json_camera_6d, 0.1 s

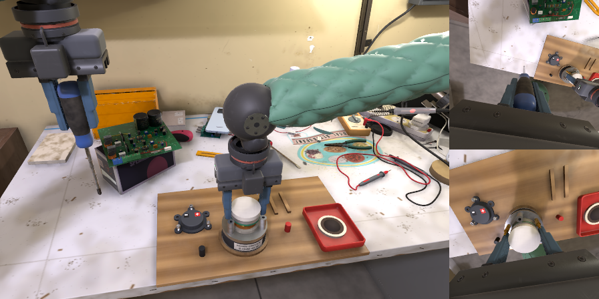R 39 115 579, -1 83 56, 98 -9 15, 57. L -213 -44 440, -1 83 55, 98 -9 15, 29. Camera 1261, 1 -83 -56
{"right": {"position": [0.039, 0.115, 0.579], "rotation": [-0.174, -0.550, 0.817, 0.985, -0.091, 0.149], "gripper": 0.057}, "left": {"position": [-0.213, -0.044, 0.440], "rotation": [-0.177, -0.546, 0.819, 0.984, -0.089, 0.153], "gripper": 0.029}}

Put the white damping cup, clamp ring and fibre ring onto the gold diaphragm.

{"right": {"position": [0.039, 0.118, 0.581], "rotation": [-0.175, -0.551, 0.816, 0.985, -0.092, 0.149], "gripper": 0.048}, "left": {"position": [-0.213, -0.044, 0.439], "rotation": [-0.176, -0.547, 0.819, 0.984, -0.089, 0.153], "gripper": 0.000}}
